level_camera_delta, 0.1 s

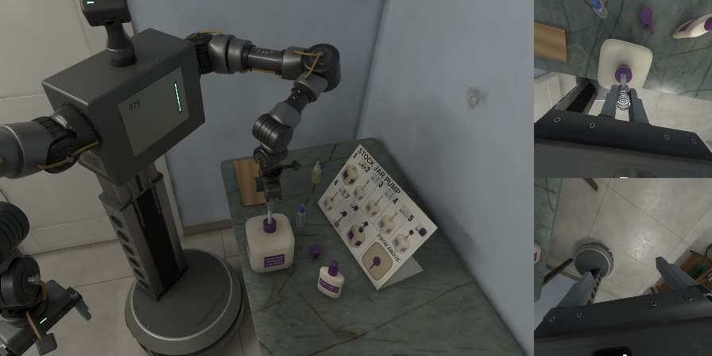R -388 724 299, 0 100 0, -56 0 -83, 110. L 10 916 802, 0 100 1, 20 1 -98, 19. Base. Camera 1189, 0 71 71, 100 0 0

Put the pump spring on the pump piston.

R500500500 L500513500500500500490 B500500500
